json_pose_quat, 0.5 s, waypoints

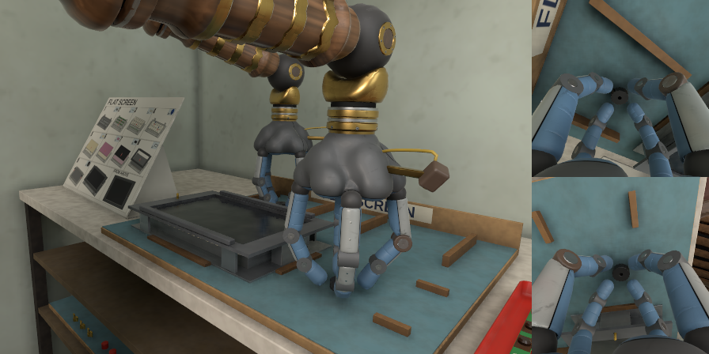R 521 -234 820, 0 0 -100, -64 77 0, 37, tips 0 -29 179, 29 0 179, 0 28 178, -29 0 179. L 736 98 819, 0 -1 -100, -9 -100 1, 38, tips 0 29 179, 29 0 179, 0 -29 179, -29 0 179. Camera 145 -500 1026, 66 73 -18, 75 -67 2
{"right": {"position": [0.521, -0.234, 0.820], "rotation": [0.002, 0.341, -0.940, 0.001], "gripper": 0.037, "thumb": [0.000, -0.029, 0.179], "index": [0.029, 0.000, 0.179], "middle": [0.000, 0.028, 0.178], "ring": [-0.029, 0.000, 0.179]}, "left": {"position": [0.736, 0.098, 0.819], "rotation": [0.004, 0.999, -0.045, -0.002], "gripper": 0.038, "thumb": [0.000, 0.029, 0.179], "index": [0.029, 0.000, 0.179], "middle": [0.000, -0.029, 0.179], "ring": [-0.029, 0.000, 0.179]}}

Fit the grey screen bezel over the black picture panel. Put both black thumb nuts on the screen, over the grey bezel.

{"right": {"position": [0.520, -0.233, 0.813], "thumb": [0.000, -0.028, 0.178], "index": [0.028, 0.000, 0.178], "middle": [0.000, 0.028, 0.179]}, "left": {"position": [0.736, 0.098, 0.813], "ring": [-0.028, 0.000, 0.179]}}
